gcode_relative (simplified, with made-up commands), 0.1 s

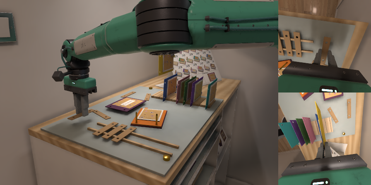R 613 18 216, -3 1 -100, 100 7 -2, 4. L 679 501 54, 0 0 -100, 100 5 0, 21. Base. Camera 94 936 335, 59 -76 -29, -79 -61 0

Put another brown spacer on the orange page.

T1 G91 G1 X-8.4 Y2.4 Z2.4 A0.0 B3.1 C-2.0 S0.0
T2 G91 G1 X-9.5 Y-9.9 Z2.1 A0.1 B-0.1 C-3.9 S13.2
